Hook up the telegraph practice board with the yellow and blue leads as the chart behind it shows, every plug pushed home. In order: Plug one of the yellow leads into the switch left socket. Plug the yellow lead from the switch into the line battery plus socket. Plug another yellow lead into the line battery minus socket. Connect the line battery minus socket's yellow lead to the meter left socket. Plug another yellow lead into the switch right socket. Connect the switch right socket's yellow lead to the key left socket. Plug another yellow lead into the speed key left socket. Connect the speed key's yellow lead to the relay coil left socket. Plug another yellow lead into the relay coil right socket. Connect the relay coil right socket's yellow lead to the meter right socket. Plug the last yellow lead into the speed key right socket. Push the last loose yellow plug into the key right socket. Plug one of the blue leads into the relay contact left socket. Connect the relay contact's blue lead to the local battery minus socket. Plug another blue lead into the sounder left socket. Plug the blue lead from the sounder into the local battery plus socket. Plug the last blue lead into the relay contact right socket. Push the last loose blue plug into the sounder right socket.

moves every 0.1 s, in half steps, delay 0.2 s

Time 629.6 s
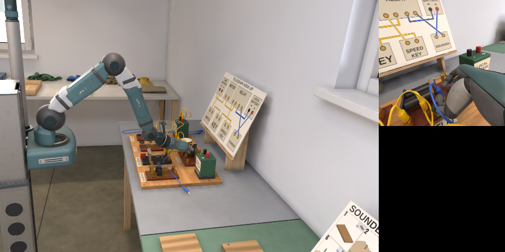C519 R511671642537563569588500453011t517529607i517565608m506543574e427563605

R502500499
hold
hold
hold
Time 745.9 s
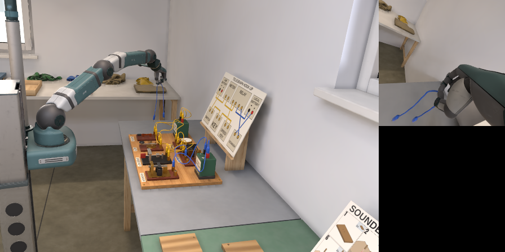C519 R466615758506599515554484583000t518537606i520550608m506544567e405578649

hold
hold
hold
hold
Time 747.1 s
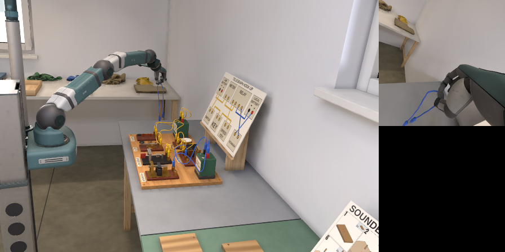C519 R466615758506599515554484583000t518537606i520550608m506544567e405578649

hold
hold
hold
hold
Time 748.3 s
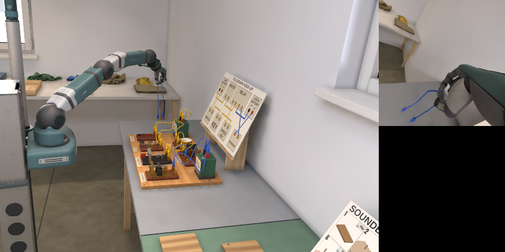C519 R466615758506599515554484583000t518537606i520550608m506544567e405578649

hold
hold
hold
hold
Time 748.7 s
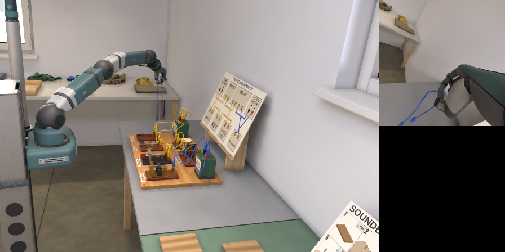C519 R466615758506599515554484583000t518537606i520550608m506544567e405578649

hold
hold
hold
hold
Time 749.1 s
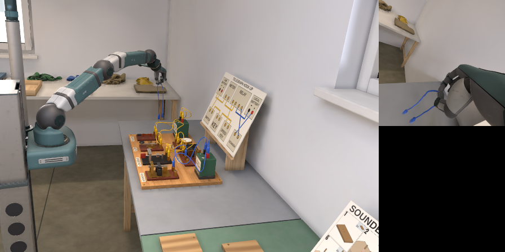C519 R466615758506599515554484583000t518537606i520550608m506544567e405578649

R496486493498500501500
R493470483
R489454476496500502500
R485438469496500502500
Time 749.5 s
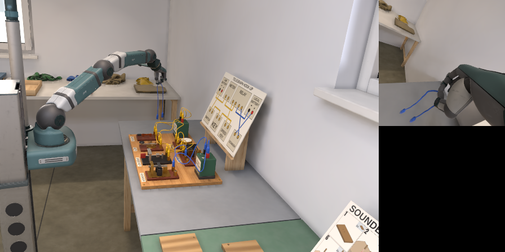C519 R466614758506599514554485583000t518537606i520550608m506544567e405578649

R483424461495500503500
R481412449493502504500
R484406429494504506500i500496497
R490412410494508506500t500504498m500500499
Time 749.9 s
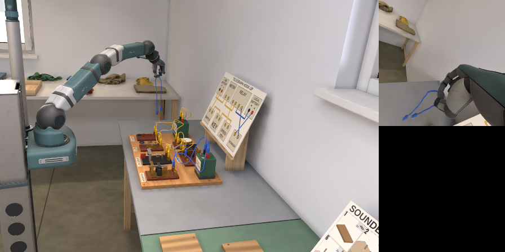C519 R463601751505599512554488583000t518537606i520550608m506544567e403570645

R501428390496512505500i500495496
R513450377496514505500t501505498m500501498
R523470371496518505500i501494496m500501498
R529486370497520504500t501506497m500501498
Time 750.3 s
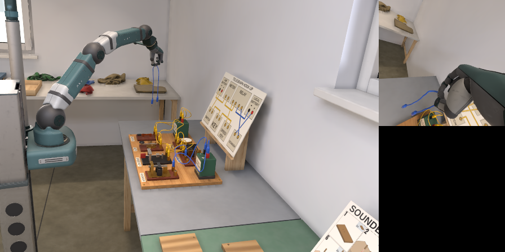C519 R461583732502600508559492580000t517537606i519550608m506544566e397555631

R533494368497522504500i502493495m500500498
R535494367497524504500
R536496366499526503500
R536498366499526503500
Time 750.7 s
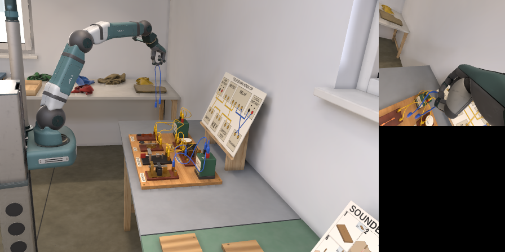C519 R466579704500600507571495571000t517538606i519550608m507545564e390542612

R537500368500528504500
R540502369502530504500
R542502368502532504500
R541504366502532504500
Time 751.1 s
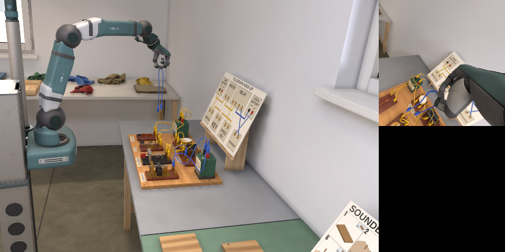C519 R473578676499600508584497555000t517538606i519550608m507545563e382537598

R541506366503534501500
R541506366503534501500
R542506368503534501500
R545510369503536501500
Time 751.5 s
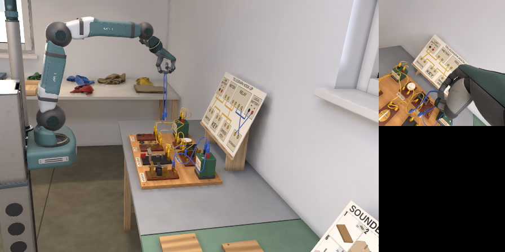C519 R481579648499599511594497533000t517538606i519550608m507545563e376535590

R545514369504538500500
R546516370506538499500
R548518371506538499500
R548524371506536499500
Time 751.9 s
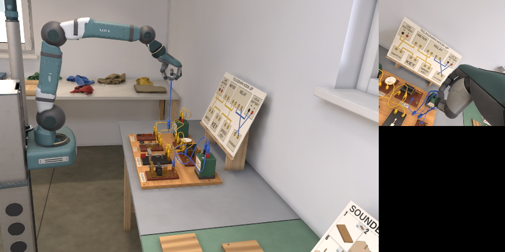C519 R489581621502599514600497506000t517538606i519550608m507545563e373534587

R549526373506536499500
R551528372506536499500
R552532374507534496500
R555536375507534496500
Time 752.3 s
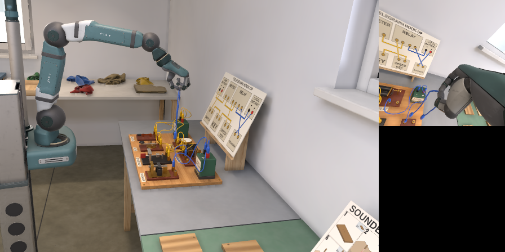C519 R499586596507598519598497479000t517538606i519550608m507545563e378535586

R556540376505532497500
R558546377505528497500
R561552382504526495500
R562556384504524495500
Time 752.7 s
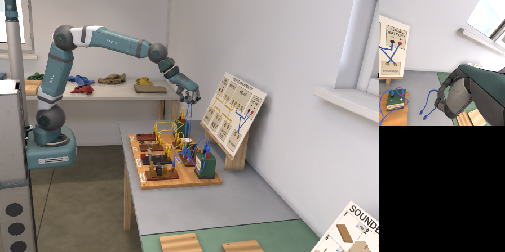C519 R510593571513597522589498455000t517538606i519550608m507545563e389537582

R564560388504522495500
R564564392504520495500
R559560404502518495500
R553552417502514495500
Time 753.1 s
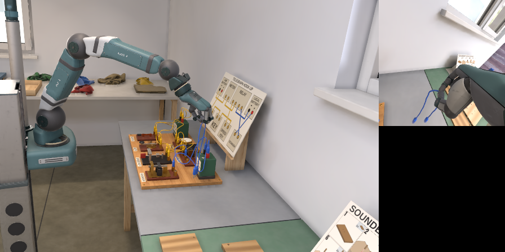C519 R523605547519596523580499439000t517538606i519550608m507545563e404544574

R542542431501512497500
R534534445501508497500
R525524462501506497500t501505498i501494496
R515516474501504497500i501495496
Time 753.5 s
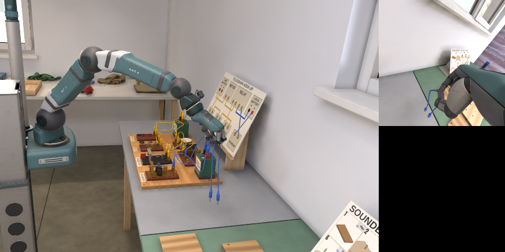C519 R535616529523595523572499431000t517538606i519550608m507545563e417554566

R508510482t501503499i501496498m500500501
R505506488499502498500m500500502
R504504495m500499503
Ri501496497
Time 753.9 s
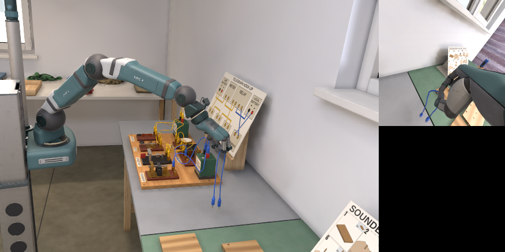C519 R539620523525594522570498429000t517537606i519550608m507545563e422559563

R500500500
Rm500500501
hold
R497506504
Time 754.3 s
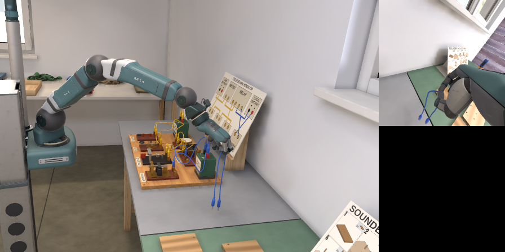C519 R539620523526594522570498428000t518537607i520550609m507544566e422560562

R495522512500498500500
R491540525
R486554537500496500500
R480558547500494500500
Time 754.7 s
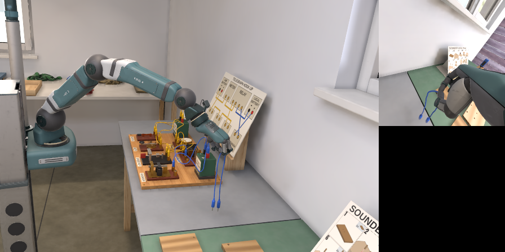C519 R539623524526594522570498429000t518537607i520550609m507544567e422559563

R476556556500492500500
R475552564500492500500
R474548564500492500500
R474548564501492502500
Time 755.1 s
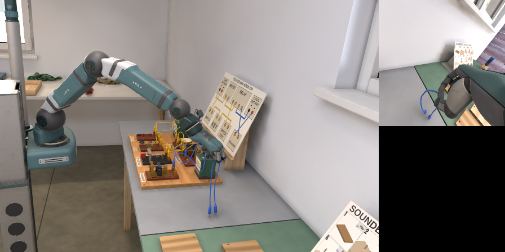C519 R535635534525594523573497432000t518537607i520550609m507544567e420556566

R474552564501492502500
R477554563500490500500
R477558558500490500500
R476562556500492500500
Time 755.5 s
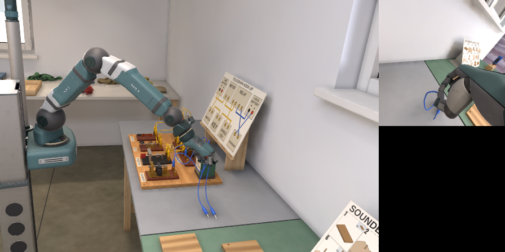C519 R529646547523594525577498437000t518537607i520550609m507544567e419554570

R478564555500492500500
R480562554501492502500
R479564553501492502500
R479566553500492500500
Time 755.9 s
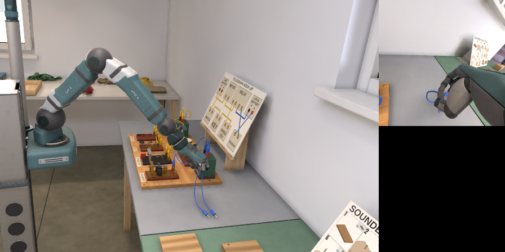C519 R523659560522594526581497442000t518537607i520550609m507544567e421555574

R479564550500492500500
R480564547500492500500
R482562542500492500500
R486552533500494500500
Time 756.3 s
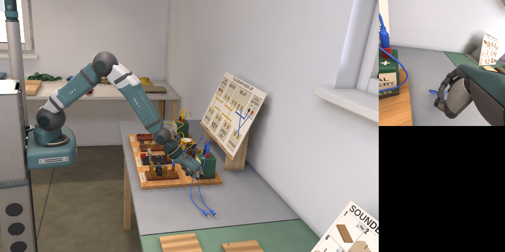C519 R519673571520594528585498447000t518537607i520550608m507544567e425559577

R493536520
R497522511
R497514506
R497506504500500500500
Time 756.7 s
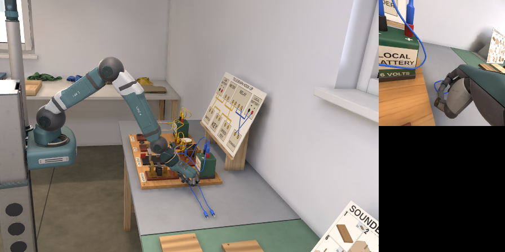C519 R515685577519594528587498451000t518537607i520550608m507544567e430564579

R501502502
hold
R500500500
hold
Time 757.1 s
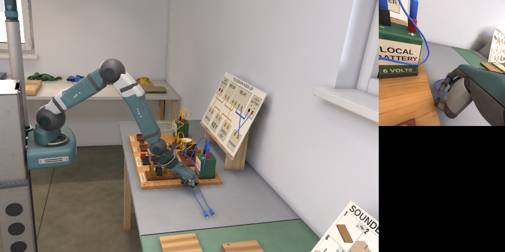C519 R515687578518594529587498451000t518537607i520550608m507544567e431565579

Ri500497497m500500501
Rt500499499i499503498m500500503
Rt500494500i498511499m500500506
Rt500491501i498514500m500500506
Rm500499504
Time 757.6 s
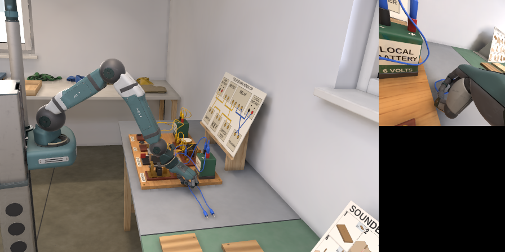C519 R515687578518594529587498451000t517538606i519551608m507544568e431565579

Rt500496500m500500502
Ri500502500
hold
hold
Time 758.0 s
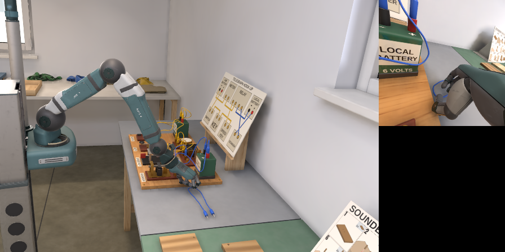C519 R515687578518594529587498451011t517529606i518565608m507543574e431565579

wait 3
R500494500
R500480500
R500464500
R500448500
R498446501
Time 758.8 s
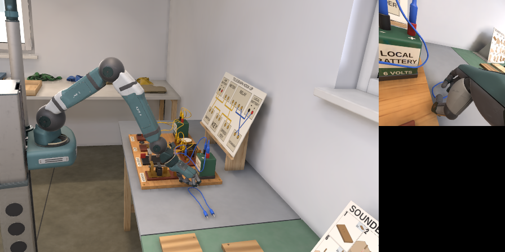C519 R515684578519594529587498451011t518529606i518565608m507544574e430564579

R498458501
R500472500
R503482501
R501490502
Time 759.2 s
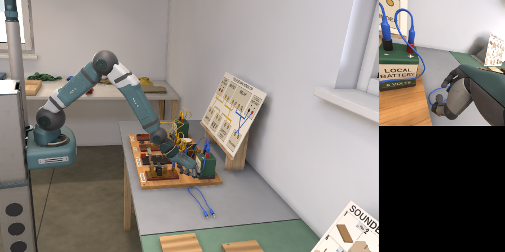C519 R515674578519594529587498451011t518529606i518565608m507544574e424557580

R500494500
hold
hold
hold
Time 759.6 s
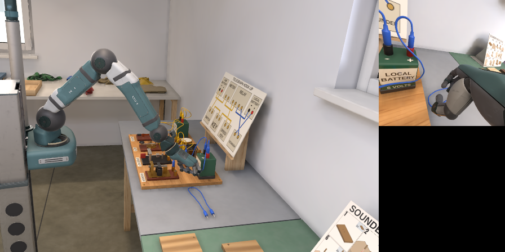C519 R515671578518594529587498451011t518529606i518565608m507544574e423556580

R503498489496496500500
R508496477488492500500
R511496466481486499500
R514498458474478498500
R516500450468474499500
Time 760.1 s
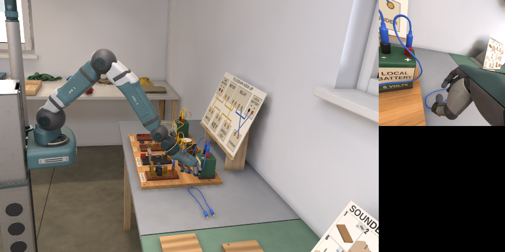C519 R516671576518595525589496454011t518529606i518565608m507544574e423556579

R518502445463472500500
R519504442462470500500
R519504442462470500500
R519506442462472502500
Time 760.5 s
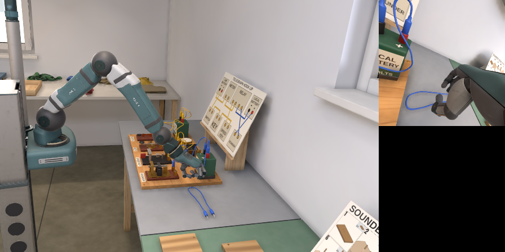C519 R519671565515599506595487473011t518529606i518565608m507544574e425558576

R518506440462472502500
R518508440461472503500
R518510440461472503500
R519510442461472503500
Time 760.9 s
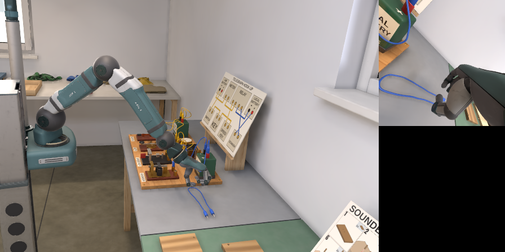C519 R524672551516597480599484500011t518529606i518565608m507544574e427562571

R517510443461474503500
R512512450465478503500
R511510458471482505500
R508508468479486503500
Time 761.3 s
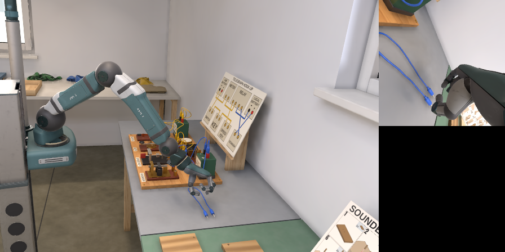C519 R528674538520588456597490524011t518529606i518565608m507544574e431567567

R506506478487492500500
R503504485494498501500
R502504487
R502502492
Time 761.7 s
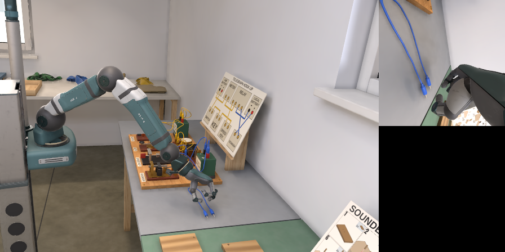C519 R530676530523580444593497535011t518529606i518565608m507544574e432570565

hold
hold
hold
R501508497510508501500
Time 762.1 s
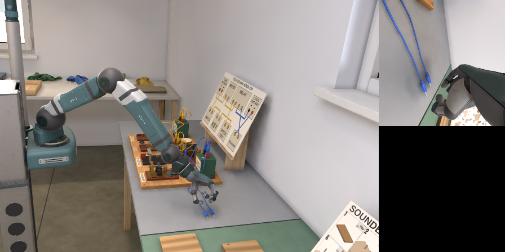C519 R531676528523579444594498535011t518529606i518565608m507544574e433571564

R500518496523518504500
R500524496529524507500
R502528495531528506500
R502536495528526505500
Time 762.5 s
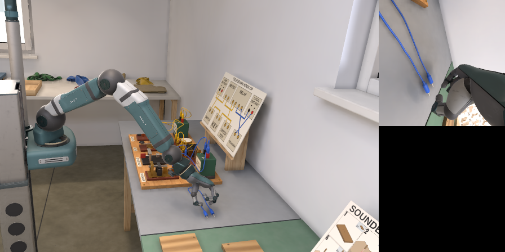C519 R530679528516586451596497526011t518529606i518565608m507544574e434572563

R500542496522522506500
R499534498513512502500
R500520500
R496510500500500500500
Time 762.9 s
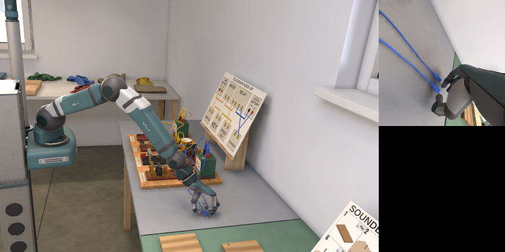C519 R530687527505594466600498508011t518529606i518565608m507544574e437578561

R490504499
R487504498500502500500
R487504498
R489502497
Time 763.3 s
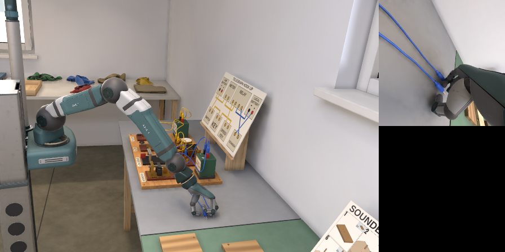C519 R529690527505594466600498507011t518529606i518566608m507544574e437579560

R488502495
R488500495
R488500495500502500500
R485500497
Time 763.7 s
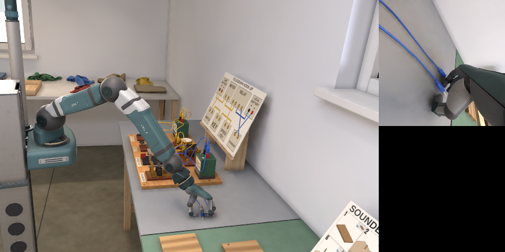C519 R526690527504594466600498507011t518529606i518566608m507544574e436578560

R485498497
R495492498
R503484501
R505472502497498499500
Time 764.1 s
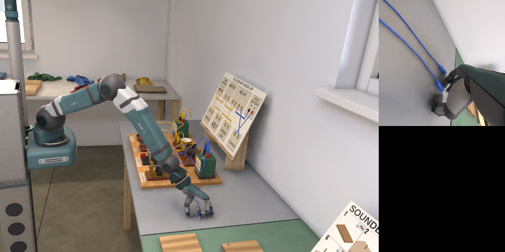C519 R523690526504594466600498506011t518529606i518566608m507544574e435577560

R501464502493494499500
R500462504485484497500
R499468507475476496500
R499474507472474495500
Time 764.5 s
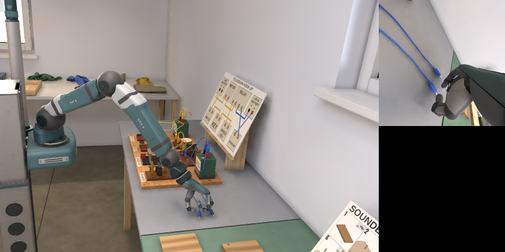C519 R524683526506593463599497510011t518529606i518566608m507544574e433573560

R501480506472476495500
R500486504479482495500
R500492504486488499500
R499494503490492499500
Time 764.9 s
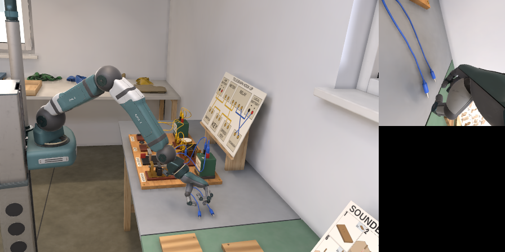C519 R524678527518583447596497529011t518529606i518566608m507544574e431569563

R501496502495496498500
R500498500
hold
hold
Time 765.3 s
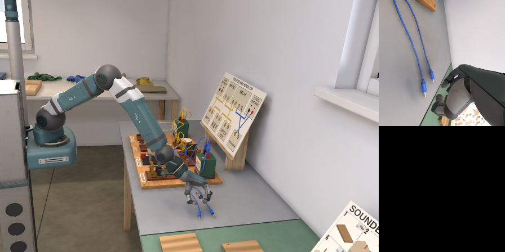C519 R525677527522579443594498533011t518529606i518566608m507544574e430568563

hold
R500494500
R500492500
R500498500
R500506500
hold
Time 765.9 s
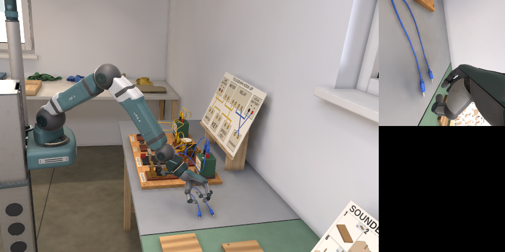C519 R525675527522580443594498533011t518529606i518566608m507544574e430567564

R500502500
hold
hold
R502518504500498500500t500498500i500502500
R502536508
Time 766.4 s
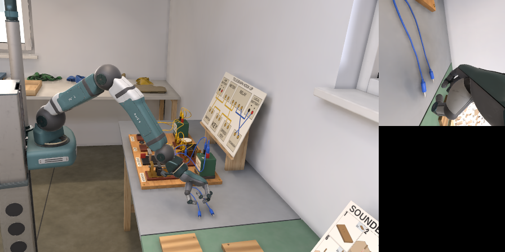C519 R525676527522580443594498533011t518529606i518566608m507544574e430568563

R504548507
R503552505
R499540503
R499524503
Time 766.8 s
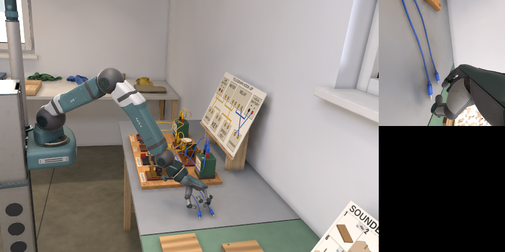C519 R525683528522580444594498534014t518527606i518567608m507544574e433572563

R500514500
R500510500
hold
hold
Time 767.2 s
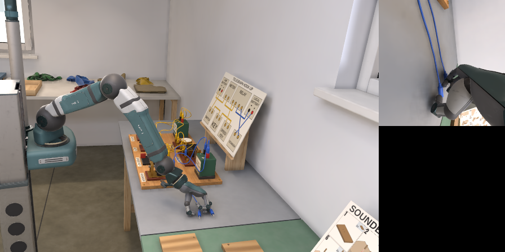C519 R525690529522580444594498534014t518527606i518567608m507544574e436576562

Rt500505500i500495500
hold
R500502500i500495500
Ri501496500
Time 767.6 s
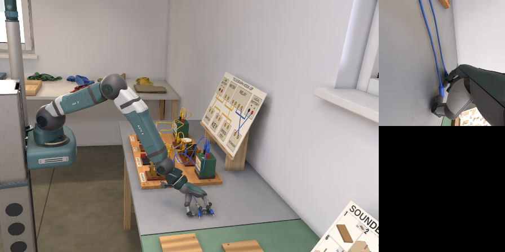C519 R525690529522580444594498534011t517529606i518565608m507544574e436577562

hold
Rt500501500
Rt501501499i501496498
Rt502511495i502488494m500500497
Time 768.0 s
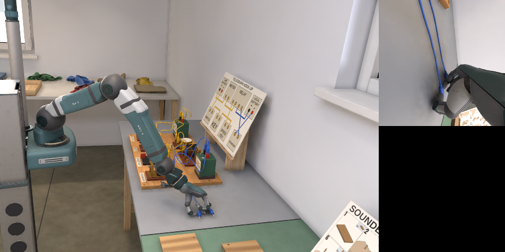C519 R525690529523580444594498534006t517532606i518561608m507544574e436577562

Rt502516492i503484491
Rt502513494i502489494m500500497
Rt502511495i502490496m500500497
Rt501509495i501491496m500500497
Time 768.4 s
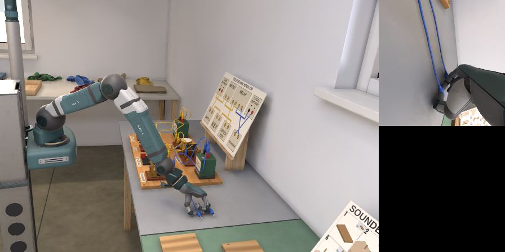C519 R525690529522580444594498534002t517534605i519558606m507544572e436577562

Rt501506497i500493497m500500497
Rt501504498i500495498m500500497
Rt501502499i501497499m500500497
Rt501501499i500498499m500500497
